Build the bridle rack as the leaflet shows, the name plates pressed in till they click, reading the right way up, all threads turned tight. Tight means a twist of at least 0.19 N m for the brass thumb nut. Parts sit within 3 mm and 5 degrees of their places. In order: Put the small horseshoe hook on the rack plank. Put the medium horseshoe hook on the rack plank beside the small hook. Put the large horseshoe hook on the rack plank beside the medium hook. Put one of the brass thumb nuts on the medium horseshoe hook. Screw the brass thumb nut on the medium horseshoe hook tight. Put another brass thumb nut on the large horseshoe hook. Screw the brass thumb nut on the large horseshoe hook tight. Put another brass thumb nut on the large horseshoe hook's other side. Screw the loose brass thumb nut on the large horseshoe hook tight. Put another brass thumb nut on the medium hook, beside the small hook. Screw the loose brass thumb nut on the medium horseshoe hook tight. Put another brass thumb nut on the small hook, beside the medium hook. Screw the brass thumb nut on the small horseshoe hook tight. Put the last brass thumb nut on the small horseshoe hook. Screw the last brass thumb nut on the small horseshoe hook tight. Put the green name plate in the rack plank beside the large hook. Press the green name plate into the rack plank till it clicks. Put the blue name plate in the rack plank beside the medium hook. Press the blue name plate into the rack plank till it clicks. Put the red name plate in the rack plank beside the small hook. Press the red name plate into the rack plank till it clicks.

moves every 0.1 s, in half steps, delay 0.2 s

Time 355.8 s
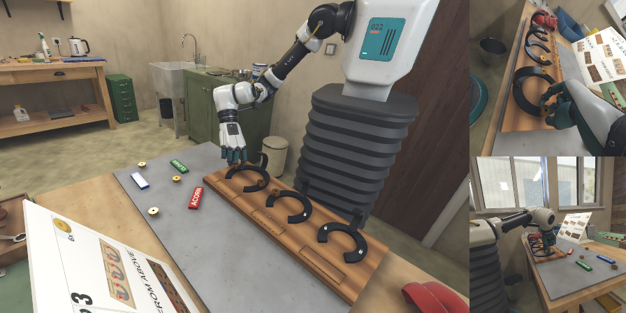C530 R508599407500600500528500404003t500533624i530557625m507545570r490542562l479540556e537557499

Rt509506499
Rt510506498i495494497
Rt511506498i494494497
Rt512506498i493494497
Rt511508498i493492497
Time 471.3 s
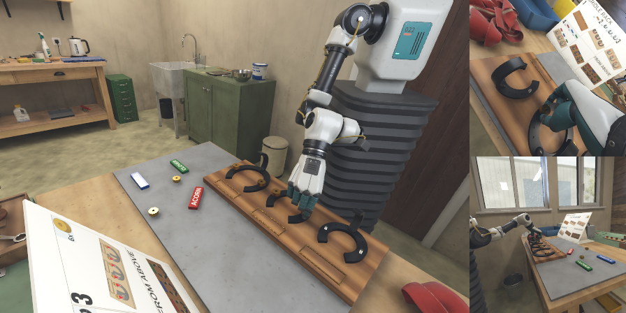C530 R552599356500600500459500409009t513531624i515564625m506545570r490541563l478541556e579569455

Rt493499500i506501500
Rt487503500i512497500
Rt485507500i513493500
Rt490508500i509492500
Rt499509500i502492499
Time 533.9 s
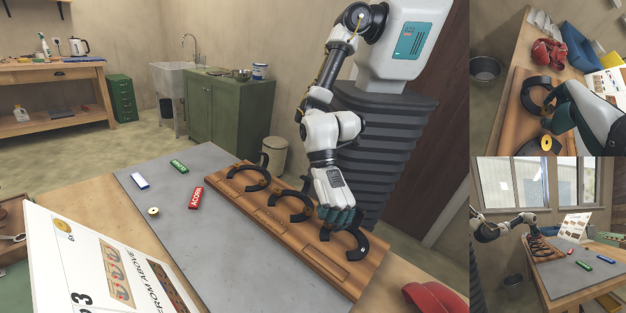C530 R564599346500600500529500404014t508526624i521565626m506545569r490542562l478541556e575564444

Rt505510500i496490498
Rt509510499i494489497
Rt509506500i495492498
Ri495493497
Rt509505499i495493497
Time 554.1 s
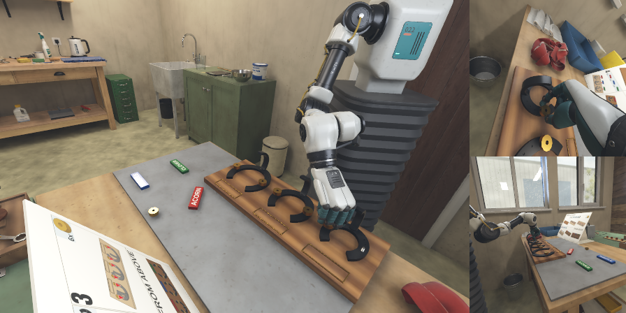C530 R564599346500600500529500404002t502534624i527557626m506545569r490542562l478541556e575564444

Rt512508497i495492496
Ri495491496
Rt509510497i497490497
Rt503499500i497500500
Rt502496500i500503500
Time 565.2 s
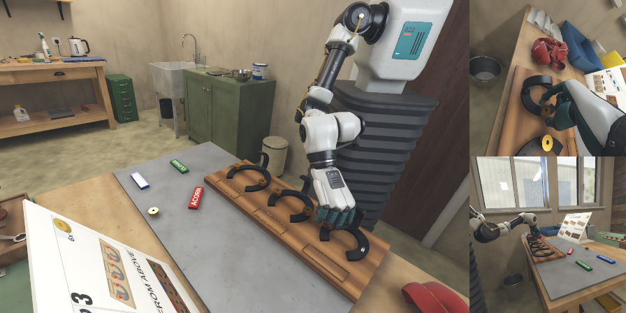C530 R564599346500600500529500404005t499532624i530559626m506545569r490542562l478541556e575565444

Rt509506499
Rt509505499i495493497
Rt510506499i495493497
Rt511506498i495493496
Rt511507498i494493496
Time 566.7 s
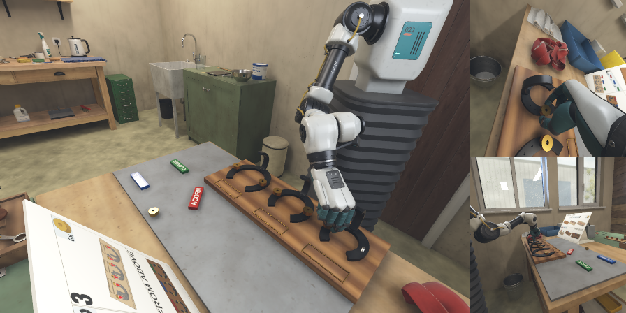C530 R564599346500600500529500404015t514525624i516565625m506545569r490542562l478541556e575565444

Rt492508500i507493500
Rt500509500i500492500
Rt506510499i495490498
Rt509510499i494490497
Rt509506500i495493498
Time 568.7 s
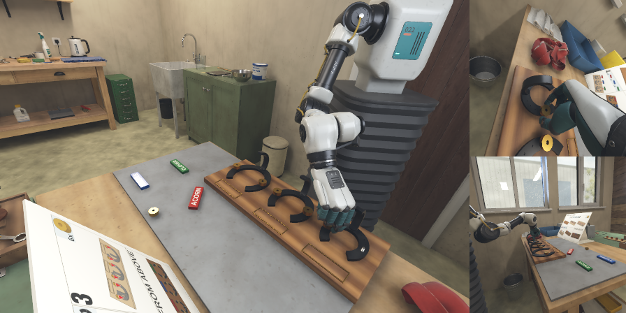C530 R564599346500600500529500404015t512525624i517566626m506545569r490542562l478541556e575565444

Rt497508500i503492499
Rt504510499i497491498
Rt508510499i494490497
Rt509506500i495492498
Ri495493498
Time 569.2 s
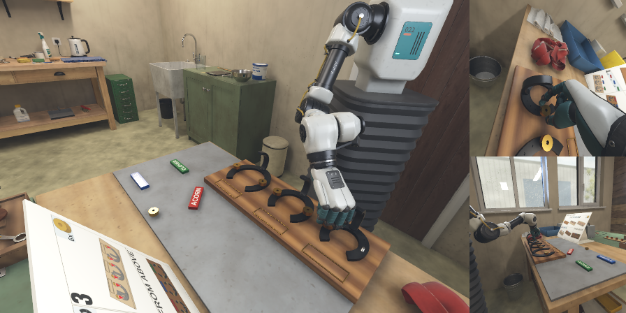C530 R564599346500600500529500404002t501534624i529557625m506545569r490542562l478541556e575565444

Rt509505499
Rt510506498i495493497
Rt511506498i495493497
Rt511507498i494493497
Rt511508498i494492497
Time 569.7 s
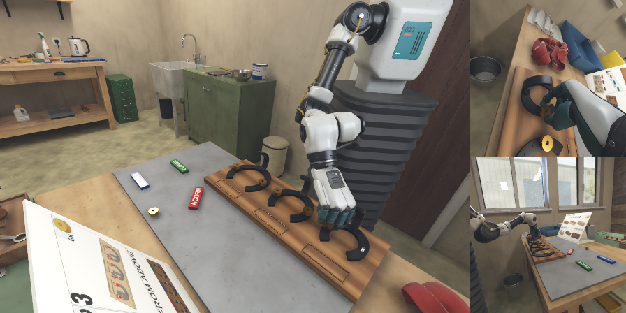C530 R564599346500600500529500404004t504532624i525558626m506545569r490542562l478541556e575565444

Rt511509497i495491496
Ri497491496
Rt504500499i497500499
Rt502497500i498503500
Rt501496500i499504500
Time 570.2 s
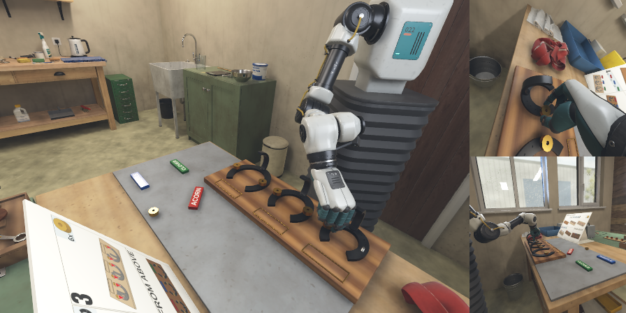C530 R564599346500600500529500404010t513529624i517562626m506545569r490542562l478541556e575565444

Rt498497500i503502500
Rt492500500i509499500
Rt487505500i512495500
R502498500t487508500i512493500
Rt493508500i506493499
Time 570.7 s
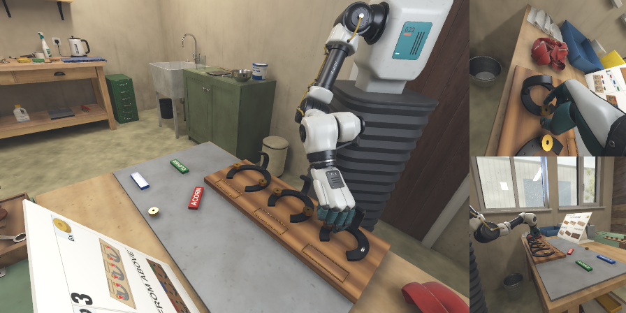C530 R564599346500600500529500404015t509525624i522565626m506545569r490542562l478541556e575565444

Rt501509499i499492498
Rt507510499i494490497
Rt509509499i494490498
Rt509505500i495493498
hold
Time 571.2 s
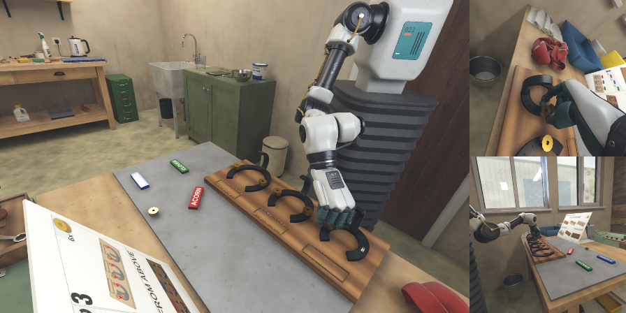C530 R564600346500600500529500404001t501535624i528557625m506545569r490542562l478541556e575565444

Rt510505499i495494497
Rt511506498i495494497
Rt511506498i494493497
Rt511507498i494492497
Rt511509498
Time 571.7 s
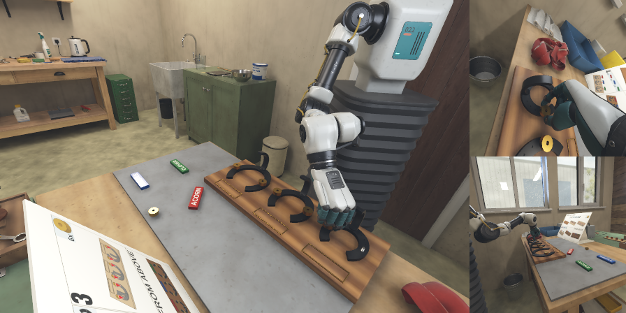C530 R564599346500600500529500404006t505532624i523560626m506545569r490542562l478541556e575565444

Rt510510497i496491497
hold
Rt504507498i499493498
Rt501500499i500500499
Rt500496500i500504500
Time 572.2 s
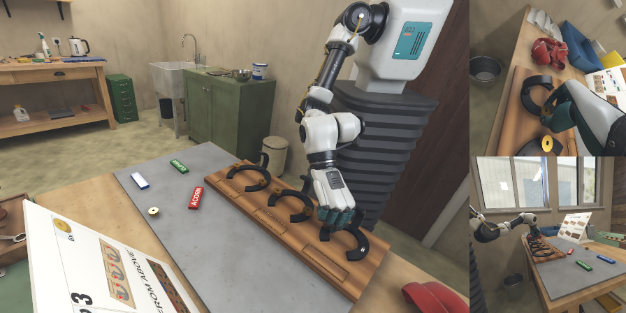C530 R564600346500600500529500404010t513528624i515562626m506545569r490542562l478541556e575565444

Rt501497500
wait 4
Ri500501500m500500502r500500502l500500501
Rt501501500i500502499l500500502
Rm500500502r500500502
Rt501505500i500494500m500498503r500498503l501498503
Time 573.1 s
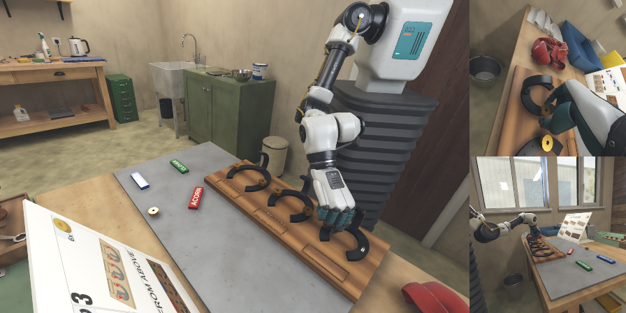C530 R564600346500600500529500404016t514525624i515566626m506545570r490542563l478541556e575565444

Ri500496500m500498503
Rt500504500i500495500
Rt500501500
Rt500505499i501493498m500500499r500500499l500501499
Rt500508498i501490497m500500497r500500497l501500497
Rl501501497
Rt500509498m500500497r500500497
Rm500500497r500500497l501501497
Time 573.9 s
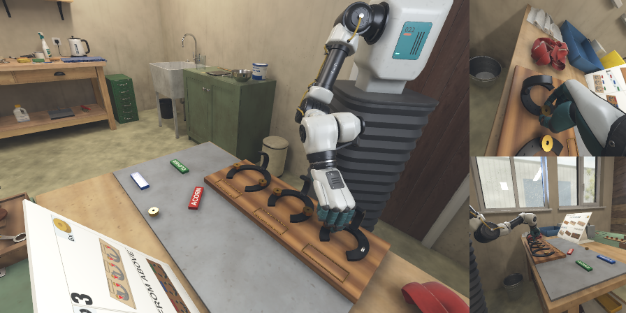C530 R564600346500600500529500404010t515528624i515563625m506543573r490540565l479539558e575565444

Rm500500497
Rm500500497r500500497l500500498
Rm500500497r500501497l500500498
hold
Rm500500497r500501497l500501498
hold
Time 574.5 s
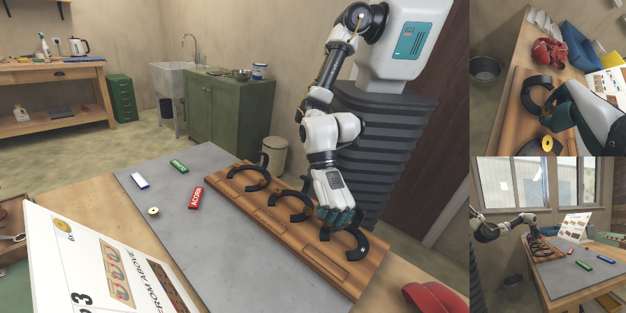C530 R564600346500600500529500404009t515529624i515563625m506544568r490540560l479540554e575565444

hold
Rm500501498r500501499l500501499
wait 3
Rt501504499i501496499m500500501r500500501l500500501
Rt500496500i500504500m500500503r500499502l500499502
Rt498495500i501505500r500499503
Rt493497500i506503500m500500503l501499502
Rt488502500i512498500r500500502
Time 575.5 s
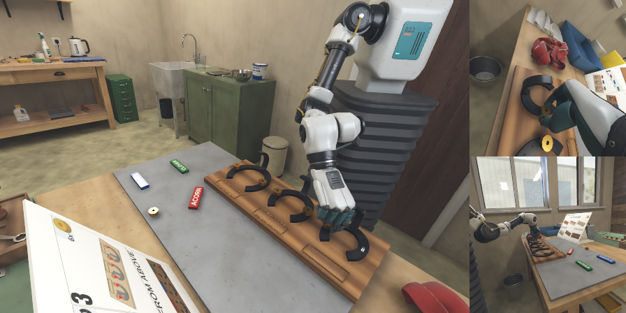C530 R564600346500600500529500404010t515528624i515563625m507545564r490542557l478542552e575565444

Rt486506500i514494500m500500502r500500502l501500502
Rt490508500i509492500
Rt498509500i502492499m500500502
Rt505510499i496490498r500500501l500500501
Rt509510499i494490497
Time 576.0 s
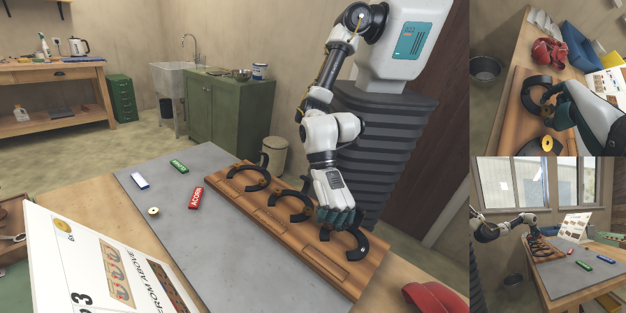C530 R564600346500600500529500404009t500529625i530562626m507545568r490541561l479541555e575565444

Rt509506500i495493498
hold
Rt509505499i495494498m500500501r500500501
Rt510505498i495494497
Rt511506498i494494497
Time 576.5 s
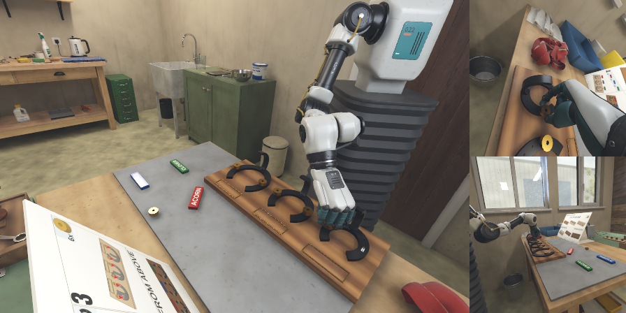C530 R564599346500600500529500404002t503534625i527557625m507545569r490541562l479540556e575565444

Rt511507498i494494497
R502496502t511508498i494493497
Rt510509497i495492497
Rt509510497
Rt504499500i497501500l500500501
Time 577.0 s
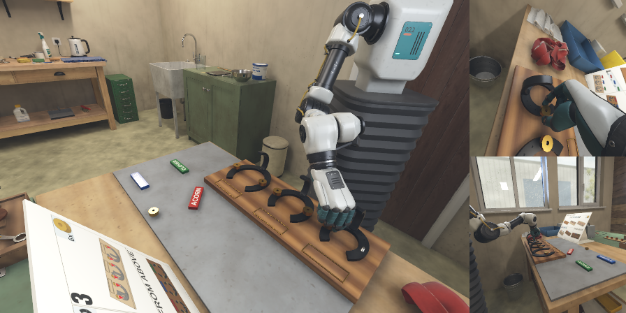C530 R564600346500600500529500404009t509529625i520562626m507545570r490541563l479540556e575565444

Rt502496500i499504500
Rt501496500i500505500
Rt496497500i504503500
Rt490501500i510499500
Rt486505500i513495500
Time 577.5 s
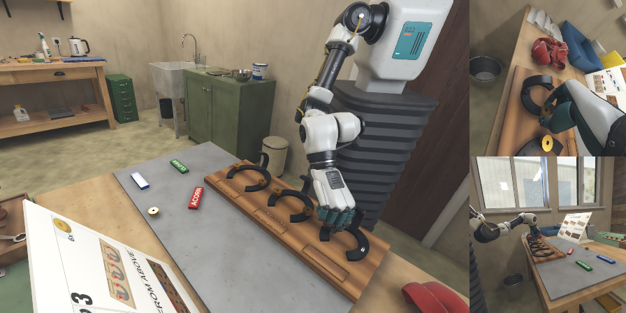C530 R564599346500600500529500404014t515526625i516566625m507545570r490541563l478540557e575565444

Rt487507500i511493500
Rt495508499i505492499
Rt502510499i498491498
Rt508511499i494490497
Rt509506500
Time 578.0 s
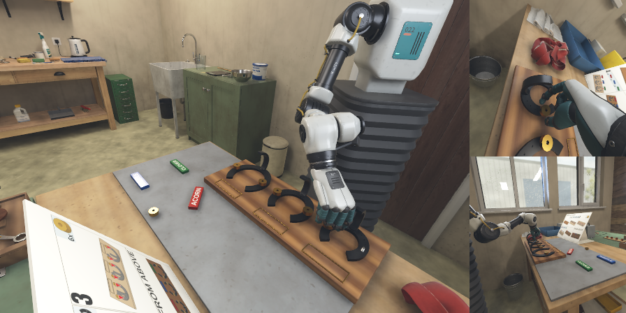C530 R564599346500600500529500404007t499531625i531560626m507545570r490541563l478540557e575565444

hold
Rt509505499i496494498
Ri495494498
Rt510505499i494494498
Rt511506498i494494497
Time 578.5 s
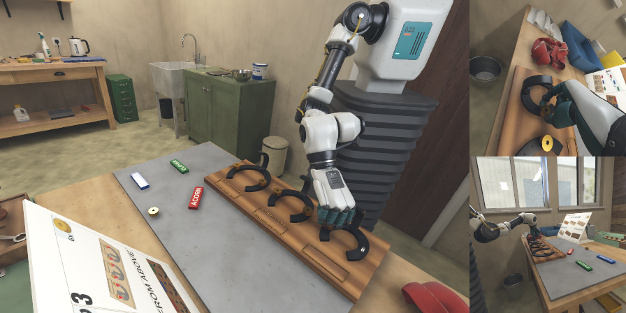C530 R564599346500600500529500404002t503534624i527557625m507545570r490541563l478540557e575565444

Rt512507498i494493497
Rt511508498i494492497
Rt510510497i496492497
Rt505500500i497501500
Rt504497500i499504500
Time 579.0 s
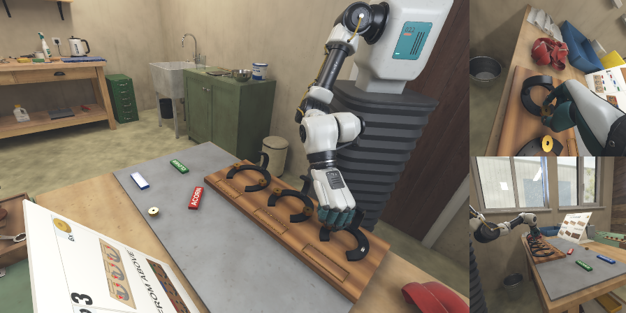C530 R564599346500600500529500404009t510529625i518561626m507545570r490541563l478540557e575565444

Rt502495500i499505500
Rt499496500i502504500
Rt492499500i507501500
Rt487504500i512496500
Rt486507500i513493500
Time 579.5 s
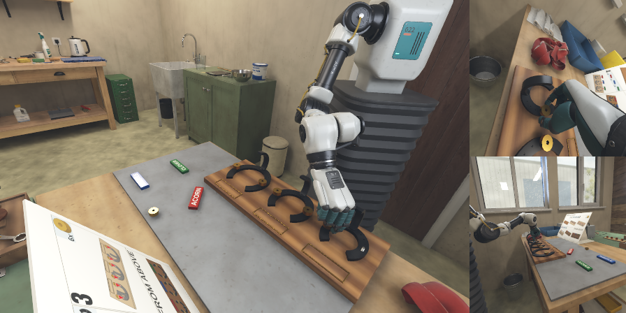C530 R564599346500600500529500404016t515525625i516567626m507545570r490541563l478540557e575565444

Rt492508500i508493500
Rt500509500i501492499
Rt506510499i495490498
Rt508510499i494490497
Rt509506499i496494498
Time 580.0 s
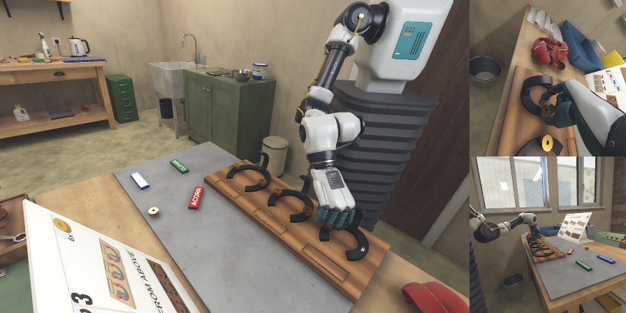C530 R564599346500600500529500404004t500532625i530559626m507545570r490541563l478540557e575565444

Rt509505499i496494497
Rt509505499i495495497
Rt510505498i495495497
Rt510506498i494494497
Rt511506498i494494497
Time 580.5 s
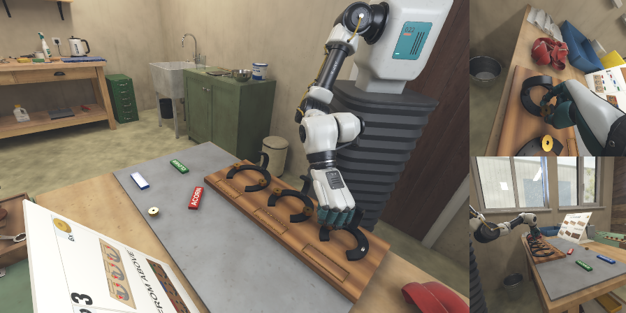C530 R564600346500600500529500404003t504533624i526558625m507545570r490541563l478540557e575565444

Rt511507498i494493497
Rt511509498
hold
Rt505507498i499494498
Rt504500499i499500499
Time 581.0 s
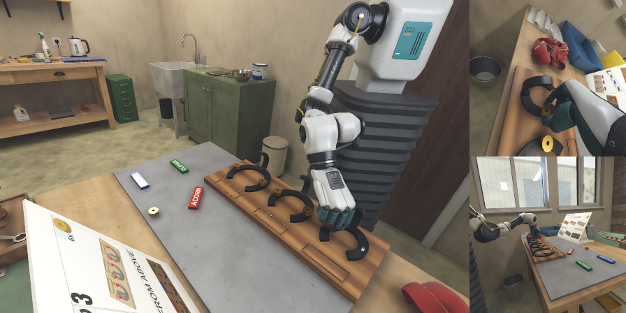C530 R564600346500600500529500404009t511529624i517561625m507545570r490541563l478540557e575565444

Rt503495500i499505500
R502496502
hold
hold
hold
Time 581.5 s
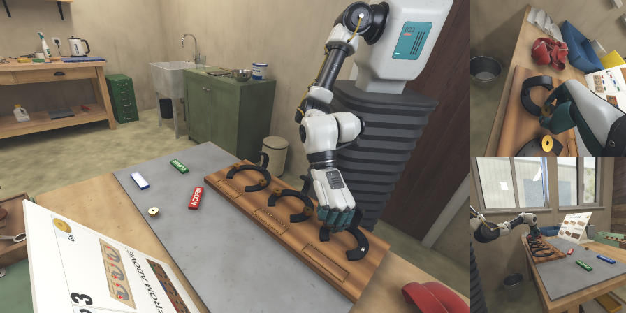C530 R564600346500600500529500404013t515526624i516565625m507545570r490541563l478540557e575565444

hold
Rm500500502r500500501l500499501
Rt500501500i499502500r500499503l500500502
hold
Rm499500502l500500501
R500496500l501499501
hold
Rm500499501
hold
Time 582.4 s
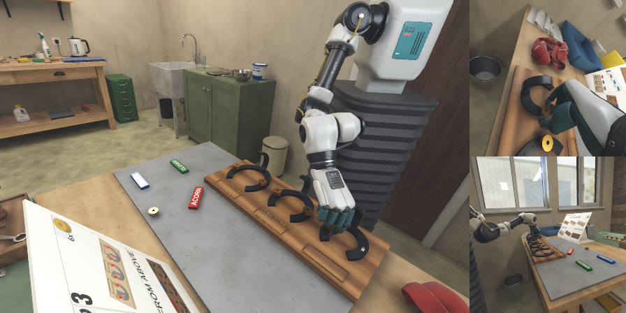C530 R564600346500600500529500404017t515525624i515569625m506544573r490540566l478540559e575565444

hold
hold
hold
R502498500
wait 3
Rt500505500i500496500
hold
Rt500505500
Rt500499500i500496501
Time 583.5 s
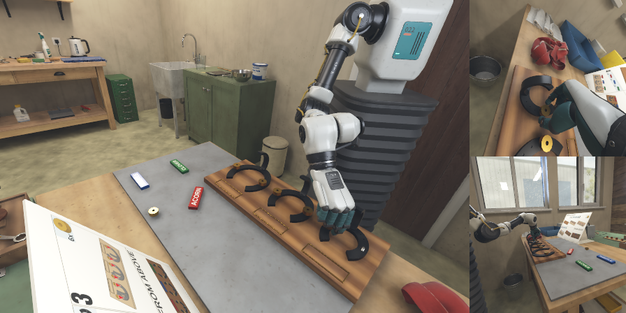C530 R563600346500600500529500404015t515526624i515568625m506543574r490540566l479539559e575564444

Ri500496500
Rt500499500i500495500
Rt500504499
Rt501514496i502487496m500500499r500500499l500500499
Rt502524493i504479492m500500497r500500497l500500497
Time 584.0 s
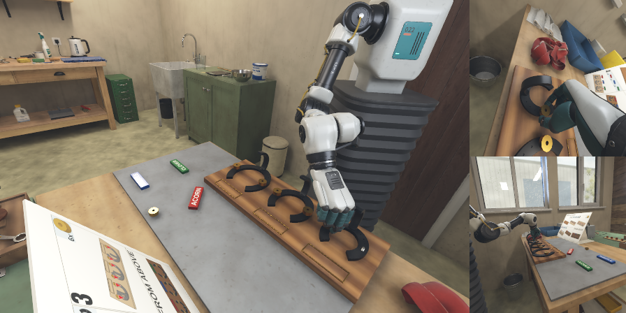C530 R563600346500600500529500404012t515526625i515563626m506543574r490540566l479539559e575564444

Rt503528490i505474488
R500496502500506500500i504475489m500500497r500500497
R502496502500520500500m500500497r500500497l501501498
R502496502500534500500i503475489m500500497l501501498
R504496502500542500500m500500497r500500497l501501498
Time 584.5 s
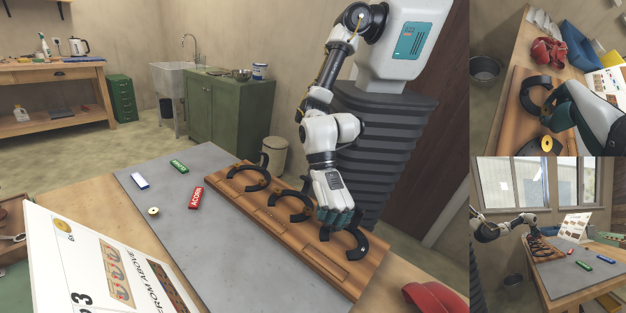C530 R563600346500600500527500404008t515529624i518561626m506543570r491540562l479539556e575564444

R504496502500542500500t505526491m500500497r499500497l500500498
R502496502500542502500
R500496500500542502500t509526491m500500497r500501498l500500498
R502496500500542502500
R502496502500542500500t511526491m500501498l500501498
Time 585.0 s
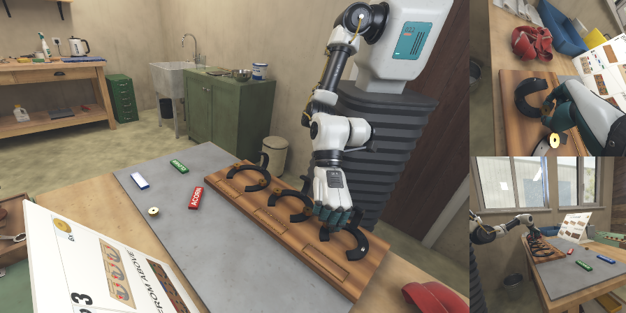C530 R563600346500600500495500400007t511530624i519561626m506544566r490540558l479540553e582567446

R502496502500542500500m500501498r499501499
R502496502500540500500
R502496500500530502500t512527490m500501499r499501499
R502496500500520502500
R502496500500514500500t515527490r500502499
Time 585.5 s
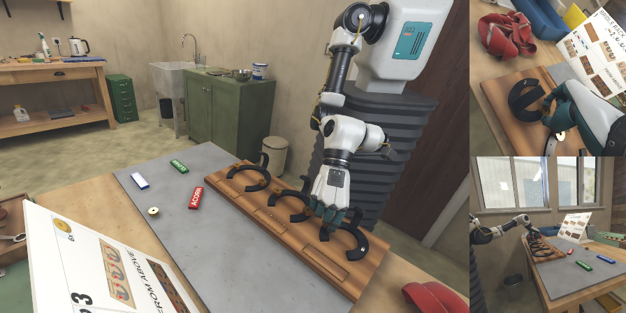C530 R563600346501600500462500407008t510530624i520561626m506545563r490541557l478541551e590569445

R502496500500514500500
R502496500500516500500
R502496500500516500500t517527490i501475489
R502496500500516500500
R506496500500514500500i503477490
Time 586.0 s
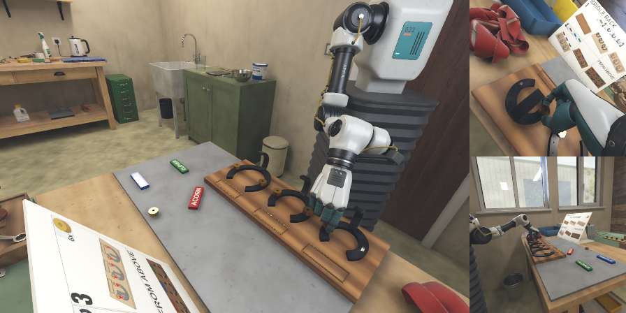C530 R563600346500600500451500413008t510529624i519561626m506545562r490543556l478541551e593569444

R510496498500514500500i504479491
R510496496500514500500
R510496496500514500500
R508496496500518498500
R508496496500528498500
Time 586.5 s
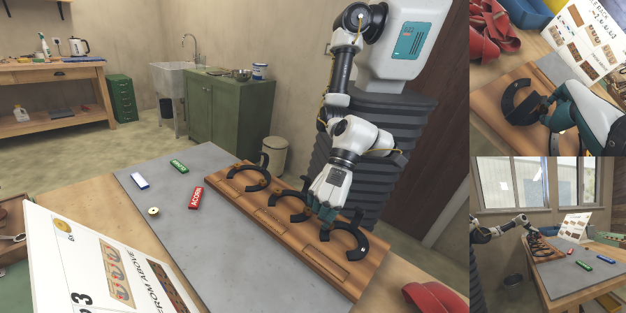C530 R562600347499600500442500419008t515529624i516559625m506545562r490543556l478541551e596569443

R508496496498534498500
R510496496498530500500
R508496494498522500500
R508496494500516500500
R508496494500514498500
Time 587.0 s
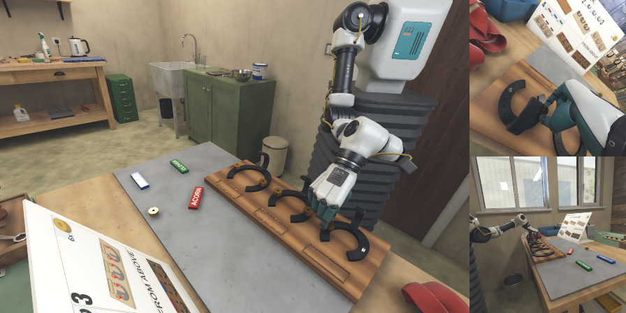C530 R562600347499600500426500432008t514529624i516560625m506545562r490543556l478541551e599568440

R508496494500514498500
R502498500500496500500
hold
hold
hold
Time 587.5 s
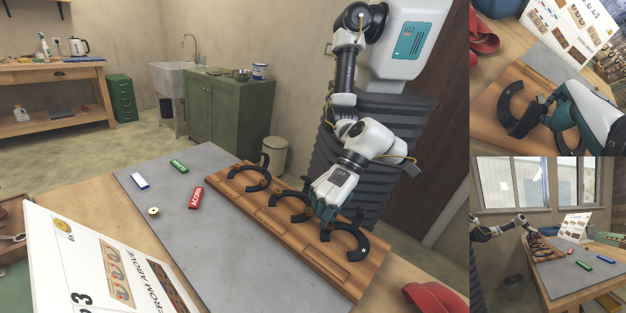C530 R562600347500600501422500438008t514530624i516559625m506545562r490543556l478541551e600567439

hold
hold
hold
R502498500500500500500
hold
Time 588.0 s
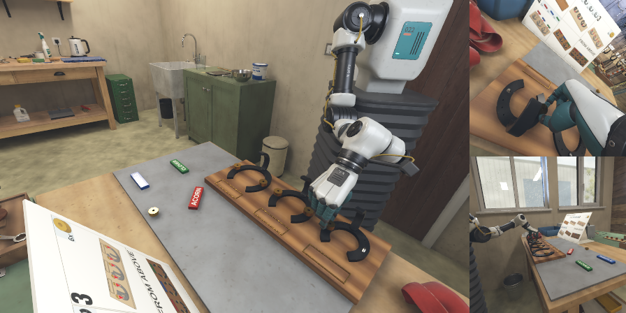C530 R562600347499600501424500435007t516530624i516559625m506545562r490543556l478541551e600568439

hold
hold
hold
Rt504525490
Rt495519492i503484493
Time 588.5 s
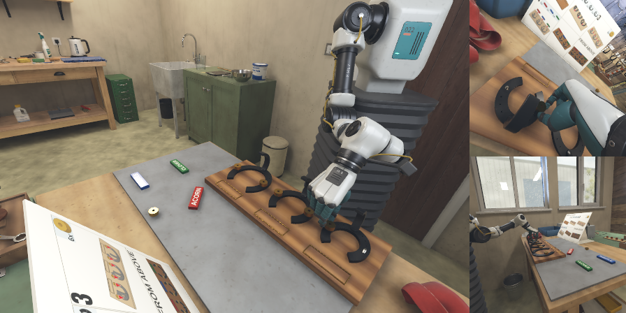C530 R562600348499600501424500435000t522535623i517554623m506545562r490543556l478541551e600568440

Rt495514493i501492496
Rt494510495i500496498m500499501r500500501l500500501
R502494492498500500500t493497500i498510503m500499505r500498504l501498502
Rt491484502i496523505m500499507r500498507l501498505
R504494494t495479503i496529506m500499506r500498508l501498507
